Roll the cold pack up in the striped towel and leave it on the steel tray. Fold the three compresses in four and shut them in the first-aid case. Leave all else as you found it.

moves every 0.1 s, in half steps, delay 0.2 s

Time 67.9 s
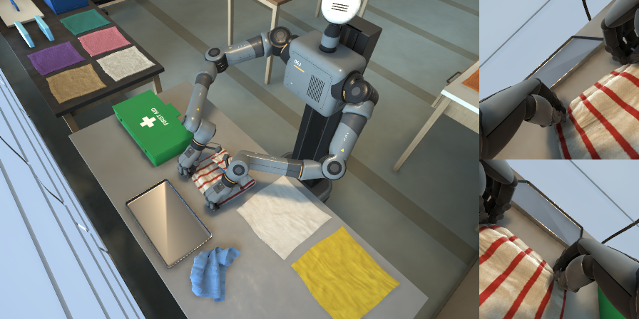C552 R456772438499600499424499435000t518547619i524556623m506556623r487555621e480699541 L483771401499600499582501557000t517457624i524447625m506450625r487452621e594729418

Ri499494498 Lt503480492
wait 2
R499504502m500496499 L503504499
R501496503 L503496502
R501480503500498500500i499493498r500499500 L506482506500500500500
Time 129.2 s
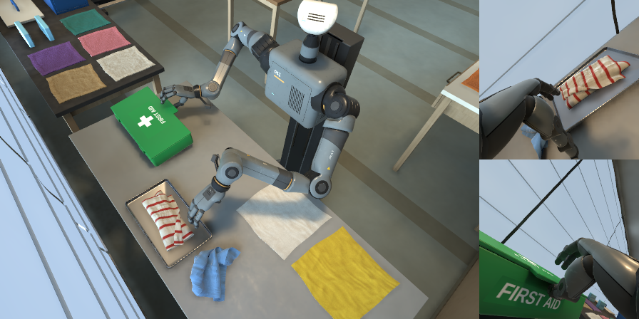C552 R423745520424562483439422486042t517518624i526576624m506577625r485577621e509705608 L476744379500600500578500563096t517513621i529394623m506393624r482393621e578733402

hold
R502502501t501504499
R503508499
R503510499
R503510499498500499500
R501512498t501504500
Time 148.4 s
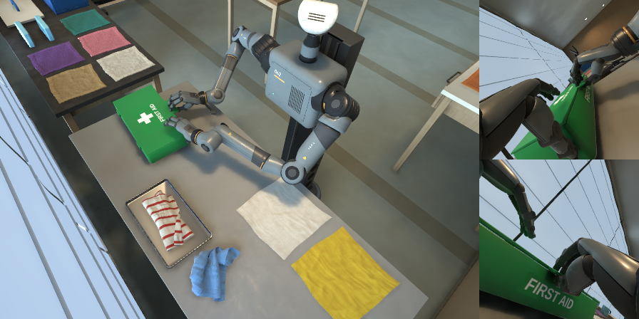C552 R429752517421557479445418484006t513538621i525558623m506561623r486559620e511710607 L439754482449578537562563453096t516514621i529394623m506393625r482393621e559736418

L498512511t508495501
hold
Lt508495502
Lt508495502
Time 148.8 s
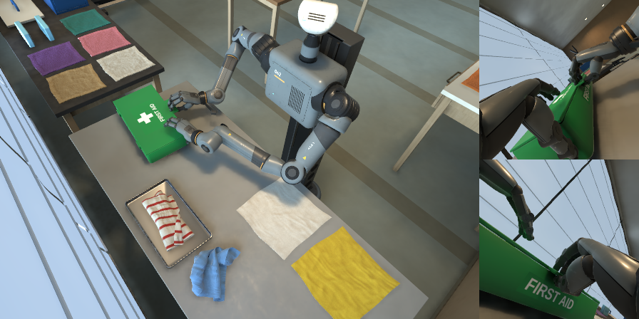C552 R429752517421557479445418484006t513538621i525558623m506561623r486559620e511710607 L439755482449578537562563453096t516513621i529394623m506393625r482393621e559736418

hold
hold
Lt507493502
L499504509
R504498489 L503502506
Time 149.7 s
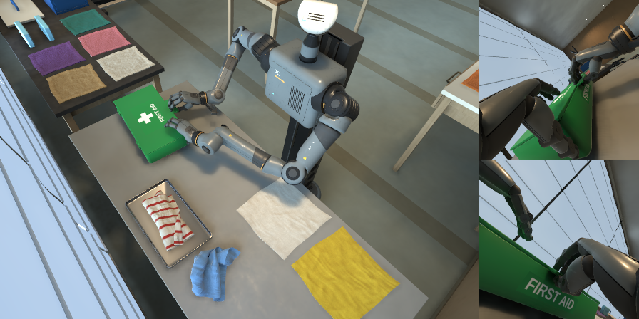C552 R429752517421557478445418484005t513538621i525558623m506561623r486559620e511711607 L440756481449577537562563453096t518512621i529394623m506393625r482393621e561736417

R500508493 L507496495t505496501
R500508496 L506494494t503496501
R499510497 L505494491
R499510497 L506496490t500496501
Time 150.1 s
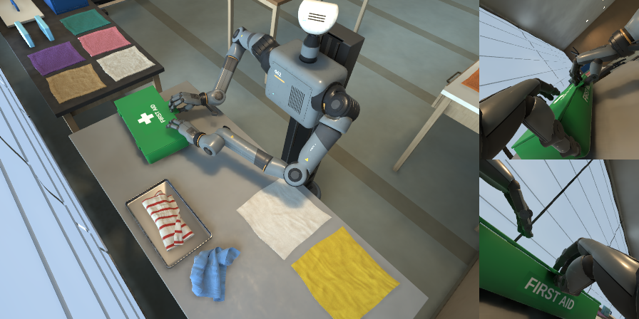C552 R430753516421557478446418484006t514538621i525559623m506561623r486559620e511712607 L442755480448577538562564454096t522511622i529394623m506393625r482393621e562736415

R498508499 L506496490t499497501
R498508499 L505496491500500500500t496501500
R498510499 L507496492t495504500
R498510499t506531484i499484493 L508496491t496505499
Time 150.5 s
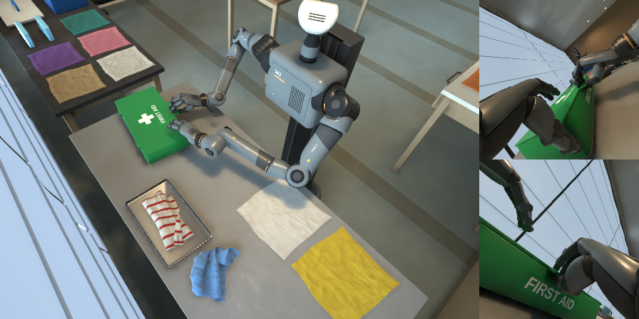C552 R430754516420556478446417484006t514538622i525559623m506562623r486559620e511713606 L443754478448576538562565455096t521508623i529394623m506393625r482393621e564736414

R500510500 L506496490
L501498494
hold
hold
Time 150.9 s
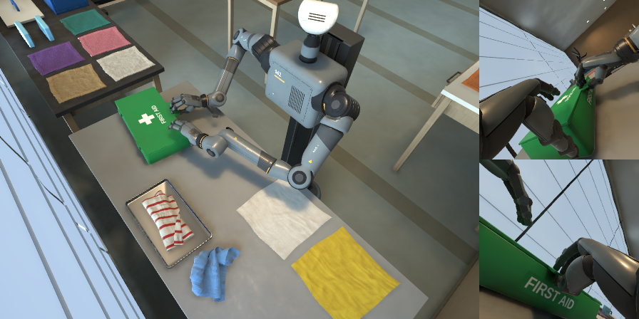C552 R431755516420556478446417484007t514538621i525559623m506562623r486559620e512713606 L445753477448576538562565455096t517513622i529394623m506393625r482393621e565736412

hold
hold
hold
Rt505531485r500498500
hold
hold
hold
hold
hold
hold
hold
Rr500497499
hold
hold
hold
Rt504531484
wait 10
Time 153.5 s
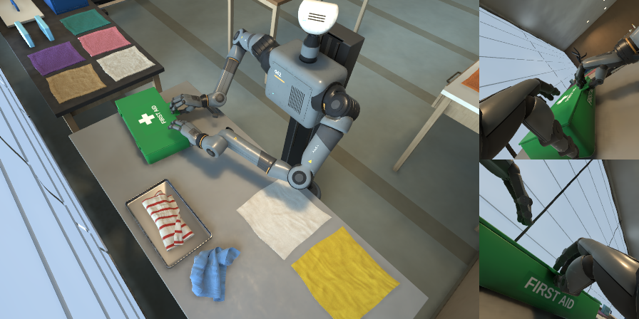C552 R431756516420556478446417485007t513538621i525559623m506562623r486559620e512714606 L444753477448576538561565455096t517513622i529394623m506393625r482393621e565736412

hold
hold
Rt504530485i499483493m500493498
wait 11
Rt501516494i499491497m500496499r500498499 L498492496498498499500
Rt500499500i500499500m500499500r500499500 L495480493498494496500
Ri500501500m500501500r500501500 L489462487495488493500
Rt500500499i500502500m500502500r500503500 L483448481493482489500
R497500501t500501499i500503500m500504500r500504500 L476448481492478486500
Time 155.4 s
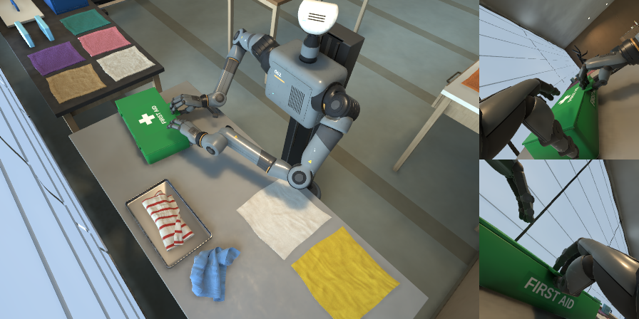C552 R431756516421558478445418484011t513533622i525560623m506562623r486559620e512713606 L443747475449580533567561457096t517513622i529394623m506393625r482393621e565737415

Rt500500499i500503500m500504500r500504500 L469456486494478483500e462488522
Rt502490501i501511501m500510501r499511501 L464464490495478481500e451468508
Rt503480501i502517501m500515501r499512501 L461466491494478483500e446454501
Rt504475501i502520501m500518501r499517501 L458468492492478482500e443446499
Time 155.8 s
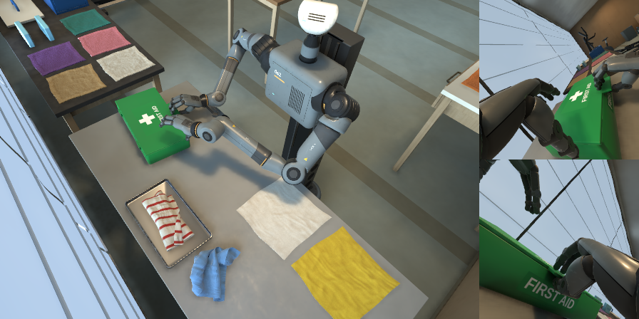C552 R430756516422559478444419484024t514528622i525568624m506570623r486568621e511713606 L436738472456587521581549467096t517513622i529394623m506393625r482393621e557735419

Rt502479501i502519501m500519501r499515501 L456472493493478480500e441438502
R500502500m500512500r499515500 L454476496495478481500e440432507
L451478497495480481500e442426512
Rm500501500 L447482499495480481500e441424526
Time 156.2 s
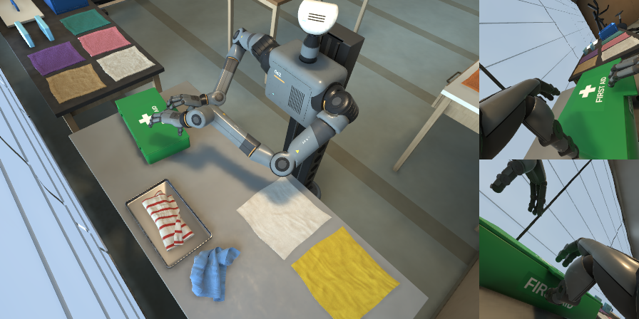C552 R430756516422559478443419484067t517505624i527588625m506589625r484585622e511713606 L428733470465593512590537478096t517513622i529394623m506393625r482393621e544721420

L443484499494478483500e442428543
Rr500501500 L442490503494480483500e447426555
L448494506495482485500e454428559
L462496506496488491500e466444550
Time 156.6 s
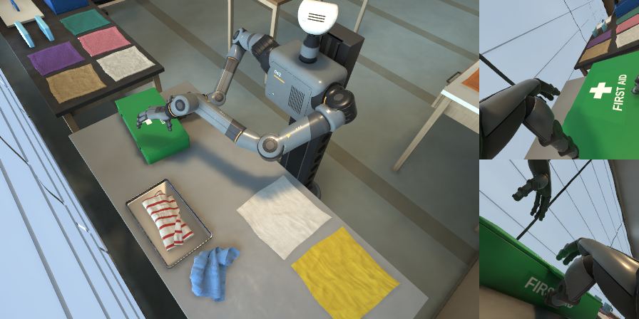C552 R430757516422559478443419484070t516503624i527590625m506590625r484590621e511713606 L415729469479598503597521493096t517513622i529394623m506393625r482393621e532705428

L477498503497492494500e481462536
R501500498 L489500498
hold
L500500500
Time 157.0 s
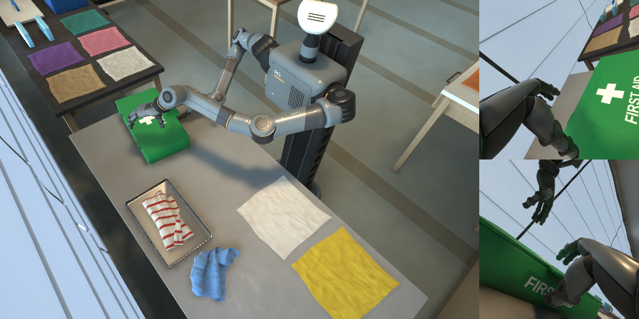C552 R430757516422559478443419484070t516503624i527590625m506590625r484590621e511713606 L410729470483599500599517498096t517513622i529394623m506393625r482393621e527696437

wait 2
R501500498 L501500498
L500500496 B500500498
R500500496 L501500494 B500500497
R500500496500498500500 L503500495 B500500494
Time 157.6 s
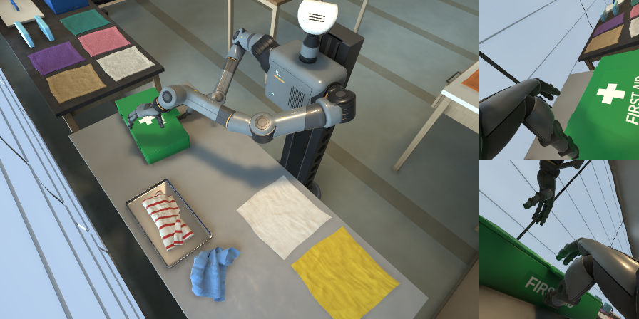C552 R430757516422559478443419484070t516503624i527590625m506590625r484590621e511713606 L410729469483598500598517498096t517513622i529394623m506393625r482393621e527696436

R500500496 L503500495500498500500 B500500493
R500498493 L502500492 B500500491
R500498488500498500500 L503500488500498500500 B500500490
R500500484500496500500e489502496 L504498481500496500500 B500500489
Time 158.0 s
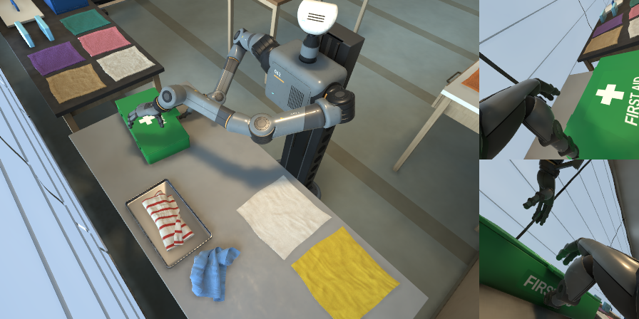C552 R430757517422559479443419484070t516503624i527590625m506590625r484590621e513714607 L410729471483598500598517497096t517513622i529394623m506393625r482393621e526696436

R499500481500496500500 L505498475500496500500 B500500488
R499500478500496500500 L506500474500496500500 B500500487
R498500476500496500500 L507500472500496500500 B500500485
R499500474500494500500 L507500469500494500500 B500500484
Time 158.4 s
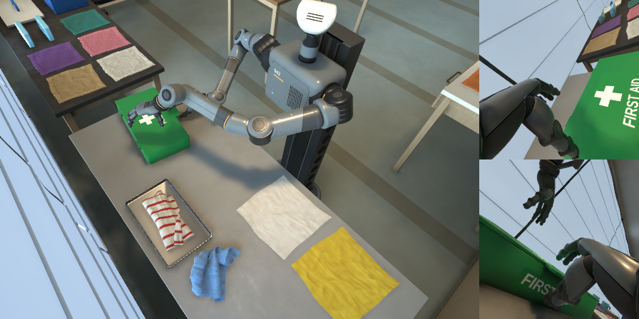C552 R431757519422559480443419485070t516503624i527590625m506590625r484590621e514715608 L410729472483598500598517496096t517513622i529394623m506393625r482393621e524697435

R498500471500494500500 L509500466500494500500 B500500483
R498500468500494500500 L508500463500494500500 B500500482
R498498464500492500500 L510500459500494500500 B500500481
R499500462500492500500 L509498457500492500500 B500500480
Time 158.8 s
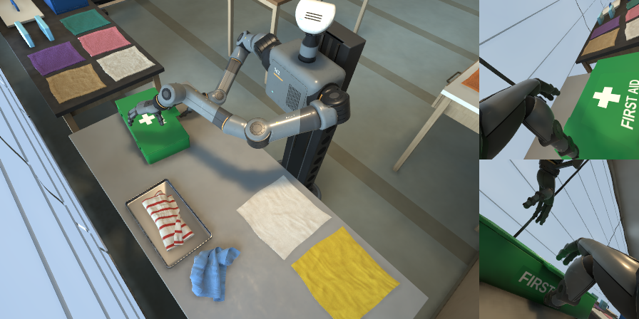C552 R430757520422559480443419485070t516503624i527590625m506590625r484590621e517719609 L409729474482598501598518495096t517513622i529394623m506393625r482393621e522699432

R499500462500492500500 L510500455500492500500 B500500479
R498500460500492500500 L510500455500492500500 B500500478
R499500458500492500500 L511500451500492500500 B500500477
R498498457500492500500e480514483 L512500449501492498500e514502464 B500500477
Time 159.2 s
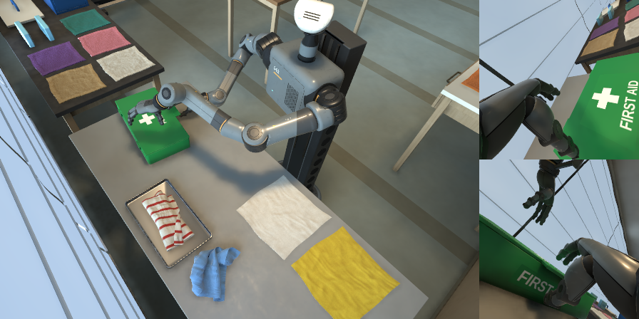C552 R431757521421559481443419485070t516504624i527590625m506590625r484590621e521723610 L409729475482598501598518495096t517513622i529394623m506393625r482393621e520701429

R497498454500490500500 L513500447501492498500 B500500477
R498500452498490499500 L512500444498490499500 B500500476
R498500452500490500500 L512500444498490499500 B500500476
R498500452500490500500 L512498444500490500500 B500500475
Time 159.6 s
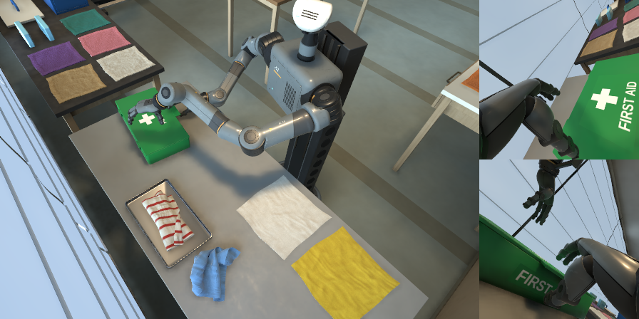C552 R431757521421559481443419486070t516504624i527590625m506590625r484590621e524727610 L409729475483598501598517495096t517513622i529394623m506393625r482393621e517703426

R496500451500490500500 L513500443500490500500 B500500476
R497500450500490500500 L514500441500490500500 B500500475
R497498450500490500500 L514500441500490500500 B500500476
R497498450500490500500e476514481 L513500443500490500500e518502462 B500500475
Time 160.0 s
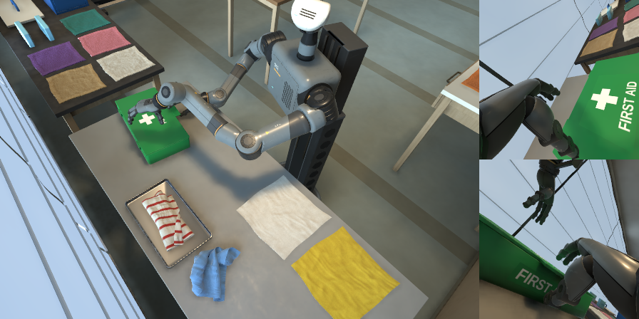C552 R431757521421559481443419486070t516504624i527590625m506590625r484590621e527732609 L409729475483598501598518495096t517513622i529394623m506393625r482393621e515705423

R497498450500490500500e474512480 L513500443500490500500 B500500476
R496500451501490498500 L511500442500492500500 B500500476
R496500451500490500500 L511500442501492498500 B500500477
R499500451498490499500 L512500444499490497500 B500500477
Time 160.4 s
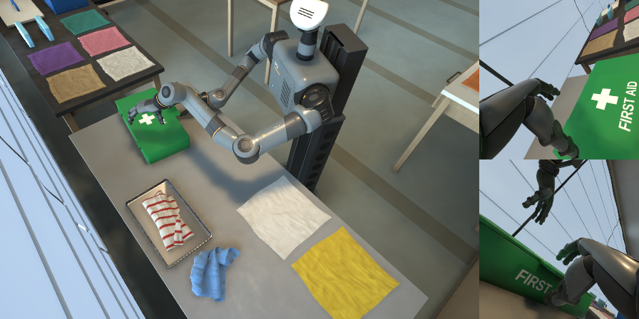C552 R431757521421559481443419485070t516504624i527590625m506590625r484590621e530735608 L409729475482598501598518494096t517513622i529394623m506393625r482393621e512706419

R498500452498490499500 L514500445498490499500 B500500477
R499500455500490500500 L513500447500490500500 B500500478
R499498455500490500500 L510498448500492500500 B500500479
R497500454500492500500 L511500446500492500500 B500500480
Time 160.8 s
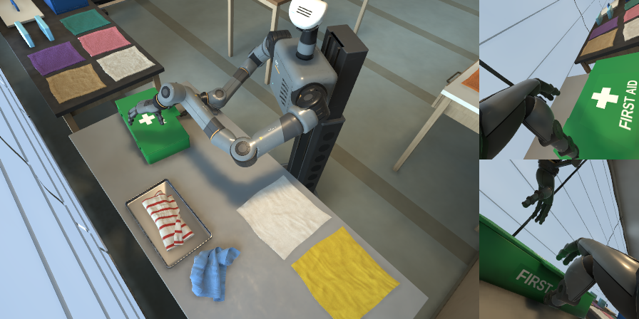C552 R431757521422559481443419486070t516504624i527590625m506590625r484590621e533738607 L409729475483598501598517495096t517513622i529394623m506393625r482393621e510708417

R498502457500492500500e476508481 L512500449500490500500 B500500481
R497498459500492500500 L512500452500492500500 B500500483
R497500461500492500500 L510500455500492500500 B500500483
R499500462500492500500 L509500457498492499500e515496474 B500500484
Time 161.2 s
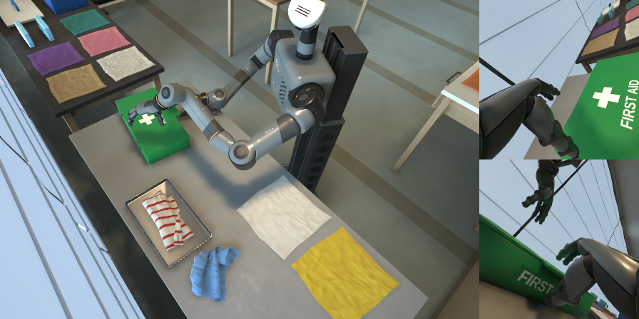C552 R431757520422559480443419485070t516504624i527590625m506590625r484590621e534740605 L409729474482598501598518495096t517513622i529394623m506393625r482393621e509709415

R500498465500492500500 L509498461498494499500e514494476 B500500485
R499498469500494500500 L508500463500494500500e515498479 B500500487
R498500471500494500500 L507500465500494500500 B500500488
R498500471500494500500 L508500467500494500500 B500500489
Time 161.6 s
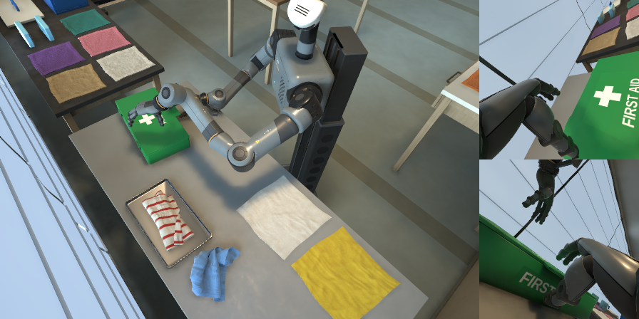C552 R431757519422559480443419485070t516504624i527590625m506590625r484590621e535742604 L410729472483598500598517496096t517513622i529394623m506393625r482393621e508709413

R499500474500494500500 L507500472500494500500 B500500491
R500500477500496500500 L507500476 B500500493
R499500481500496500500 L504500477500496500500 B500500494
R500500484 L504500481 B500500495
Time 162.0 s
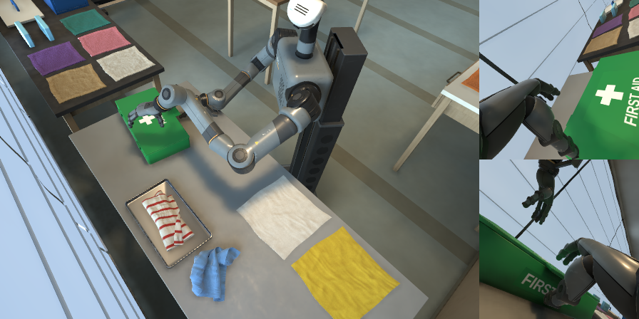C552 R431757517422559479443419484070t516504624i527590625m506590625r484590621e535743602 L410729471482598500598518497096t517513622i529394623m506393625r482393621e508709411

R500500488500498500500 L504500486 B500500496
R499500490500498500500 L504500489500498500500
R502500501 L502500501500500500500
R505498503 L504500505 B502500500
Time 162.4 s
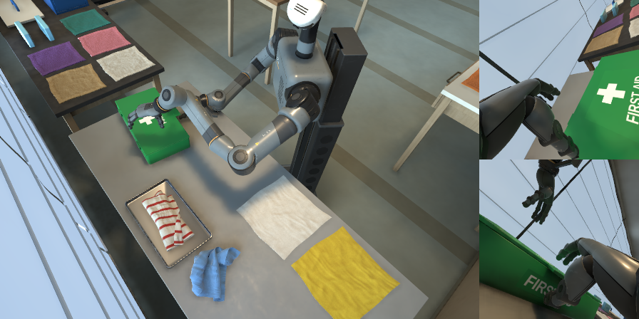C552 R430757516422559478443419483070t516504624i527590625m506590625r484590621e535744601 L410729469482598500598518498096t517513622i529394623m506393625r482393621e509709410

R508498502 L508498502500500500500 B504500500
R512500500 L513500498 B506500501
R516502500 L515502497 B508500501
R521502500 L521500500 B511500501
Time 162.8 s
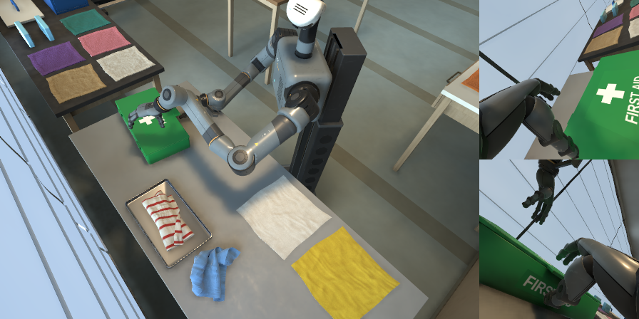C552 R431757516422559478443419483070t516504624i527590625m506590625r484590621e535743602 L411729470482598500598518497096t517513622i529394623m506393625r482393621e508710409

R524500503e512498512 L524500503 B512500500
R526500504e513496513 L524500503 B513500500
R528500503e517498510 L527500505 B514500500
R530500501e518498508 L531500502 B515500500
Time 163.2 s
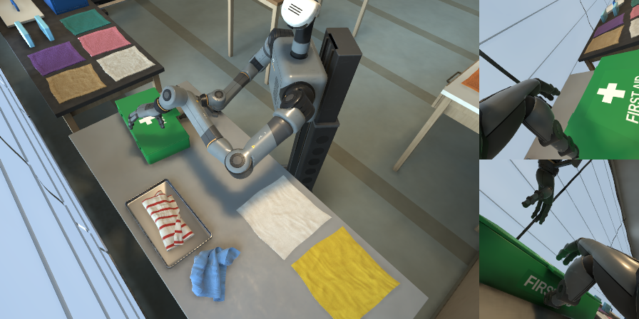C552 R431757516422559478443419483070t516504624i527590625m506590625r484590621e533743604 L410729470482598500598518498096t517513622i529394623m506393625r482393621e505711407

R531502502 L532502500 B516500500
R531500502 L531500502 B516500500
R531500502 L530500504 B516500499
R530500504 L530500504e510496487 B515500499
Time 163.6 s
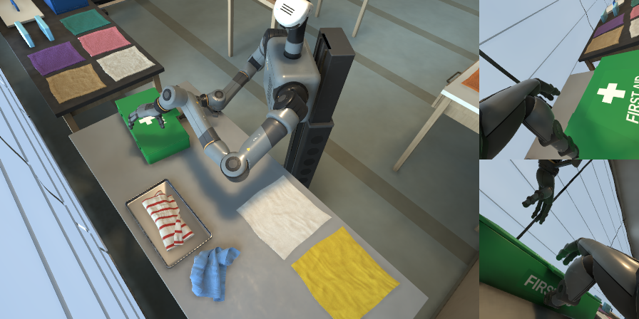C552 R431757516422559478443419483070t516504624i527590625m506590625r484590621e531743605 L410729470482598500598518498096t517513622i529394623m506393625r482393621e502712403

R530500504 L530498504 B515500499
R528500500 L530500501 B514500500
R523500500 L526500499 B512500500
R522500502 L521500500 B511500500
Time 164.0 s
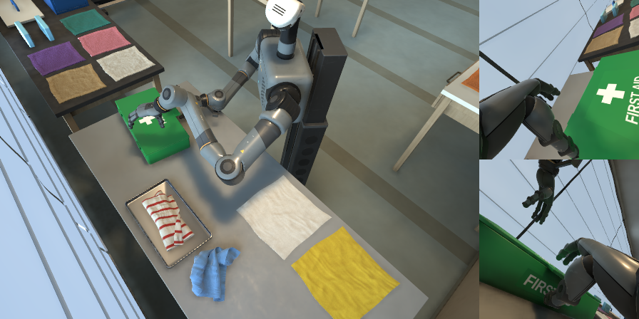C552 R431757516422559478443419484070t516504624i527590625m506590625r484590621e529743607 L410729470482598500598518497096t517513622i529394623m506393625r482393621e498712400

R520500502 L520498502 B510500500
R515500502 L515500502 B508500500
R512500500 L511500502 B505500500
L507498500 B503500500
